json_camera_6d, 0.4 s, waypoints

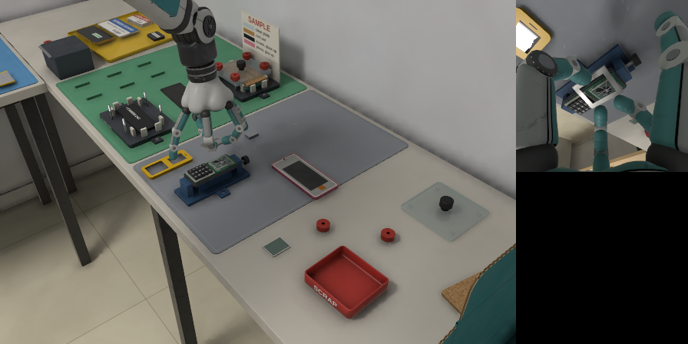R -89 -60 1087, 13 86 50, 56 35 -75, 36, tips 0 -33 136, 89 -29 145, 14 17 132, -15 17 132, -89 -29 145. Camera 706, -3 -78 -62
{"arm": {"position": [-0.089, -0.060, 1.087], "rotation": [0.820, -0.378, 0.430, 0.556, 0.349, -0.754], "gripper": 0.036, "thumb": [0.000, -0.033, 0.136], "index": [0.089, -0.029, 0.145], "middle": [0.014, 0.017, 0.132], "ring": [-0.015, 0.017, 0.132], "little": [-0.089, -0.029, 0.145]}}

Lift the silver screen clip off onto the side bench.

{"arm": {"position": [-0.116, -0.101, 1.148], "rotation": [0.872, -0.328, 0.364, 0.490, 0.602, -0.631], "gripper": 0.022, "thumb": [0.000, -0.016, 0.125], "index": [0.089, -0.029, 0.145], "middle": [0.017, 0.008, 0.128], "ring": [-0.018, 0.009, 0.129], "little": [-0.089, -0.029, 0.146]}}
